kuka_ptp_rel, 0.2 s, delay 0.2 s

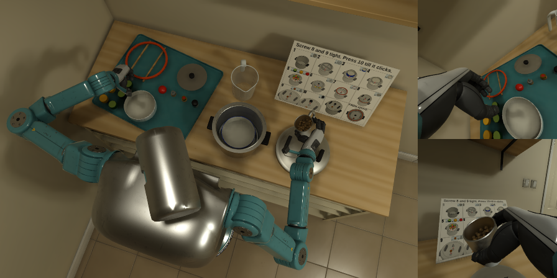R joints -16 37 10 120 7 -31 76, 471 -374 186, 68 36 -64, 69 -62 38, 62, tips 15 7 125, 21 83 125, 4 84 125. L joints 35 80 -33 133 52 -76 61, 408 351 251, 0 0 -100, -98 -18 0, 33, tips 15 -22 124, 22 -71 125, 4 -71 125. Torso joints 418. Base. Camera -42 -202 1395, 27 14 -95, 32 -95 -5

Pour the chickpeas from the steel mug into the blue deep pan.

R: PTP_REL {A1 2.66, A2 6.68, A3 -4.83, A4 1.70, A5 3.34, A6 0.06, A7 -1.20}
R: GRIP(46.9)
L: PTP_REL {A1 0.13, A2 0.04, A3 0.10, A4 0.07, A5 0.17, A6 -0.13, A7 -0.03}
L: GRIP(33.5)
SET_torso({t1 -0.9})
